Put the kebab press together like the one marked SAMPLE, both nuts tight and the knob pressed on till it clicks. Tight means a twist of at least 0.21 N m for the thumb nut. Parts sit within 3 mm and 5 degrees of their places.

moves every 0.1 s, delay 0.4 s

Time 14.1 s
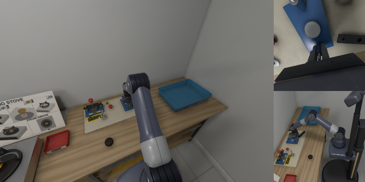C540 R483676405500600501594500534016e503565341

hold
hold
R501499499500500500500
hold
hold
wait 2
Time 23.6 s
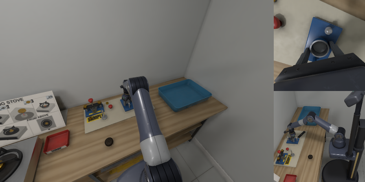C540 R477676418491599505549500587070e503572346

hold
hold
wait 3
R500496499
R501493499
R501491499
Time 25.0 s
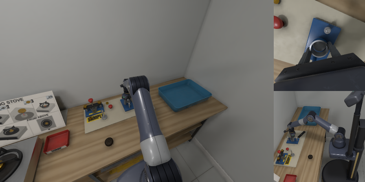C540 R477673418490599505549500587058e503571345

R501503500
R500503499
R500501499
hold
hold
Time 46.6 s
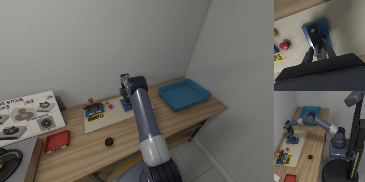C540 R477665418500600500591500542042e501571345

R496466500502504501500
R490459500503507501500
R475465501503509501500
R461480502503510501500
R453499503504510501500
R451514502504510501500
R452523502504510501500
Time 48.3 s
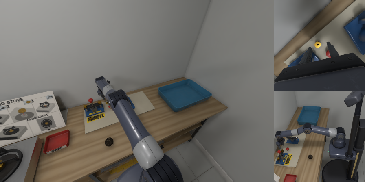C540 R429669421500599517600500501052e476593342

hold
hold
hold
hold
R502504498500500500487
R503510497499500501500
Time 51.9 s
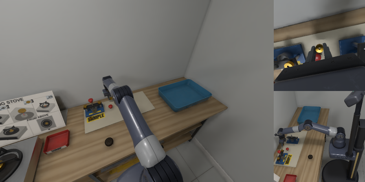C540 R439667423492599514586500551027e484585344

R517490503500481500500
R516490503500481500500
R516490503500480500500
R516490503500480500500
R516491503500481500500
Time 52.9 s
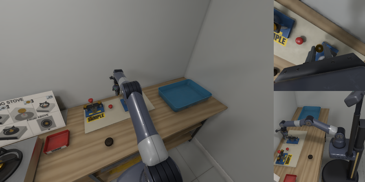C540 R456657428484599505530500596027e495580347

R517491503500481500500
R516493503500482500500
R514494502500484500500
R511497501500488500500
R507498500500493500500
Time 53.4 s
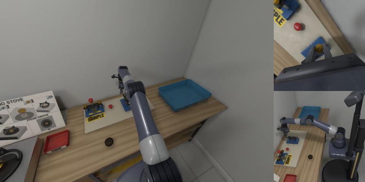C540 R464652430484599499494500600027e500583350

R504500500500496500500
hold
hold
hold
hold
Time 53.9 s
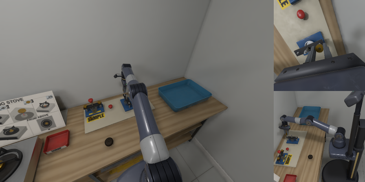C540 R471650431484599495469500595027e502587352

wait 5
R500504498
R500509498
R500514498
R500517498
R500515498
R500510499
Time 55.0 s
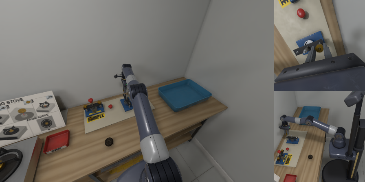C540 R471651431485599495468500595027e503587353

R501507499
R501505499
R501504499
R500503499
hold
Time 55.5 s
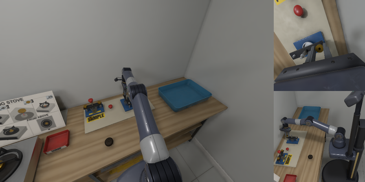C540 R471659431485599495468500595027e502589353

hold
R501500498500500500510
R501500498500500500507
R501500499
hold
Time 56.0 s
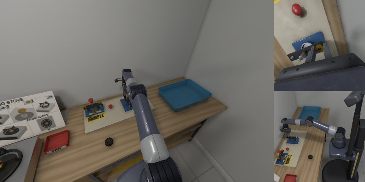C540 R470661431484599495468500595027e502589353

R501499500500500499500
R501499500501500497500
R500499499502500494500
R501498499503500491500
R501499499503500491500
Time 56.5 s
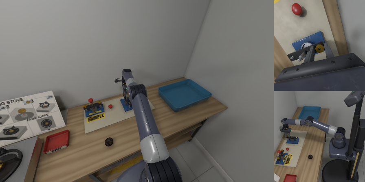C540 R471662431484599495468500595034e502589353

R501499499503500493500
R501499499502500496500
hold
hold
hold
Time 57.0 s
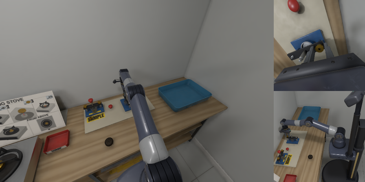C540 R471662431496600498468500595034e499589352

R501499499500501500483
R501499499500503500500
R501499499500513500500
R501500499500526500500
R501500499500538500500
R501500499500546500500
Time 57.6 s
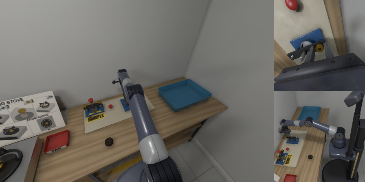C540 R471662431500600500469500595028e498588351

R501500498500549500500
R501500498500550500500
R501501498500551500500
R501501498500552500500
R501501498500551500500
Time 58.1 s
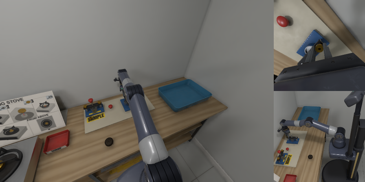C540 R471662431500600500522500597027e498589352

R501501498500551500500
R500501498500549500500
R500501498500550500500
R500501498500550500500
R500501498500551500500
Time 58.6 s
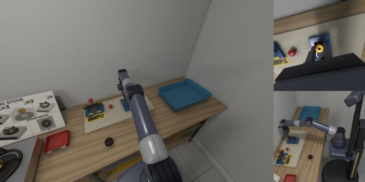C540 R471662431500600501592500538027e498588351

R500501498500551500500
R500501498500550500500
R500501498500550500500
R500501498500551500500
R499501498500551500500
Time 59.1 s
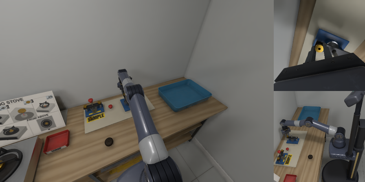C540 R471662431500600501585500447027e498588352

R499501498500550500500
R499501498500543500500
R499501499500532500500
R499501499500517500500
R499501499500506500500
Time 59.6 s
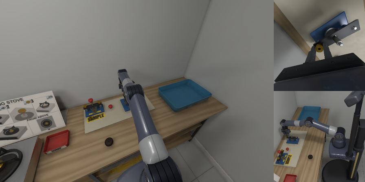C540 R471662431500600500508500400027e498588352

hold
hold
R499500499500499500510
R499499499500496500507
R499499499500486501500
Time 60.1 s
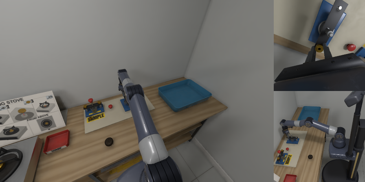C540 R471662431500600500459500409027e498589352

R501499499500474501500
R502499499500462500500
R501499499500452500500
R500499499500448500500
R500499499500448500500
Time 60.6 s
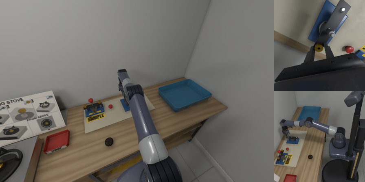C540 R471662431500600500472500404034e498589352

R500499499500449500500
R501499499500449500500
R501500499500449500500
R501499499500449501500
R501499499500448501500
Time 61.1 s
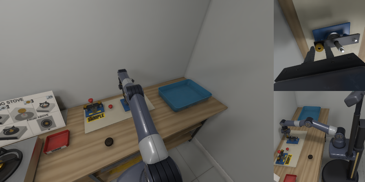C540 R471662431500600500558500419034e498589352

R501499499500448500500
R500499499500449500500
R500499499500449500500
R501499499500449500500
R501499499500450500500
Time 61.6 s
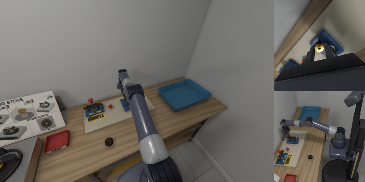C540 R471662431499600500600501501034e498588351

R501499499500449500500
R501499499500449500500
R501499499500449500500
R500499500500448500500
R500500500500448500500
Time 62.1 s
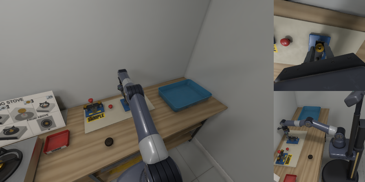C540 R471662431500600500556500583034e498588352

R501500499500449500500
R501499499500448500500
R501499499500449500500
R500500499500449500500
R500499499500451501500
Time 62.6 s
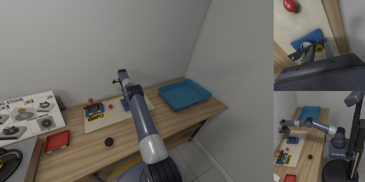C540 R471662431500600500464500593034e498589352

R501499499500457501500
R501499499500468500500
R501499499500481500500
hold
hold
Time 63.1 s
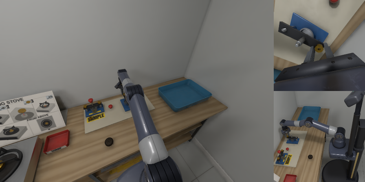C540 R471662431500600500403500526034e498589352

hold
R500499499501501500483
R500499499501503500500
R500499499500513500500
R500499499500526500500
R500499499500539500500
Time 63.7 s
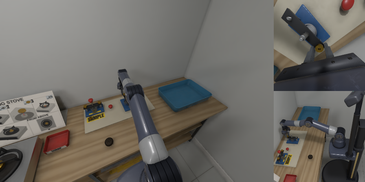C540 R471662431500600500400500503034e498589352

R500499499500547500500
R501499499500550500500
R501499499500551500500
R501499499500552500500
R501499499500551500500
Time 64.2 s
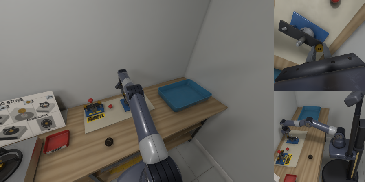C540 R471662431500600500408500539025e498588351

R501499499500551500500
R501499499500551500500
R501499499500552500500
R501499498500551500500
R501499498500551500500
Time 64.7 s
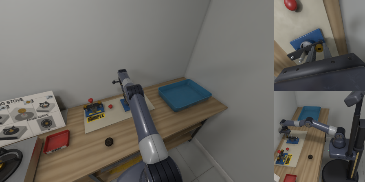C540 R471662431500600500479500598025e498589352

R501499498500551500500
R501499498500551500500
R501499498500552500500
R500499498500551500500
R500499498500551500500
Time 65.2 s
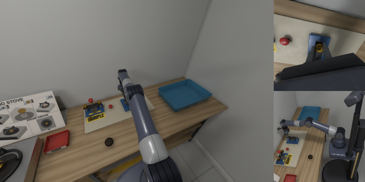C540 R471662431500600500568500573025e498589351

R500499498500551500500
R500499498500551500500
R500499498500551500500
R500499498500551500500
R500499498500551500500
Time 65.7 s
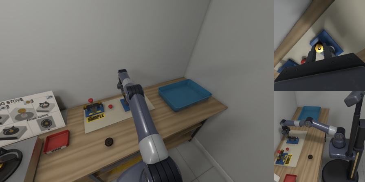C540 R471662431499600500599501486025e498589351

R500499498500552500500
R500499498500552500500
R500499498500549500500
R500499499500543500500
R499499499500533500500
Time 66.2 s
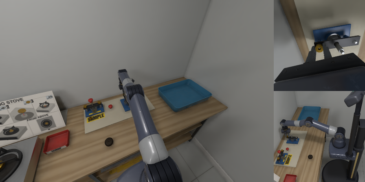C540 R471662431500600500545500411025e498588351

R499499499500518500500
R499499499500506500500
hold
hold
R500499499500499500510
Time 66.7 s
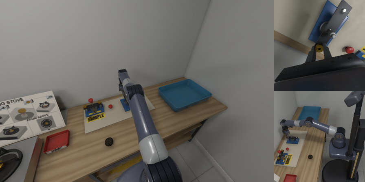C540 R471662431500600500464500407025e498588352

R500499499500496500509
R500499499500486500500
R500499499500473500500
R501499499500461500500
R501499499500453500500
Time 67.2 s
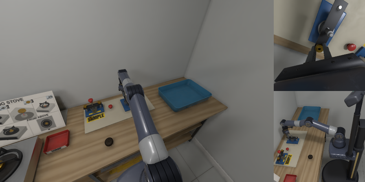C540 R471662431500600500459500409026e498588352

R501499499500450500500
R500499499500448500500
R500500499500449500500
R501500499500450500500
R501499499500449500500
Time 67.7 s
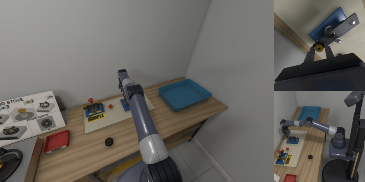C540 R471662431500600500513500401034e498589352

R501498499500449500500
R501499499500449500500
R501499499500448500500
R501499499500448500500
R501499499500448500500
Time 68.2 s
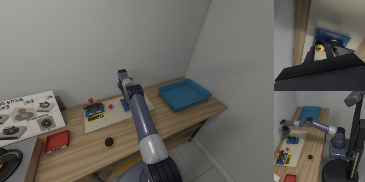C540 R471662431500600500589500455034e498588351

R501499499500449500500
R500499499500448500500
R500499499500449500500
R500500499500448500500
R501500499500449500500
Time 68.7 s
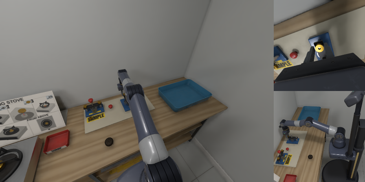C540 R471662431500600500589500546034e498588351

R501499499500448500500
R501499499500449500500
R501499499500449500500
R501499499500449500500
R500499500500450500500
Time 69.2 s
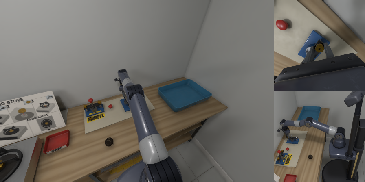C540 R471662431499600500512500599034e498588351

R500499500500459500500
R500499499500467500500
R501499499500481500500
R501500499
R501500499
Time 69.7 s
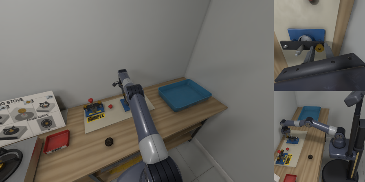C540 R471662431500600500426500567034e498589352

hold
R501499499501500500483
hold
R500499499500503500500
R500498499500514500500
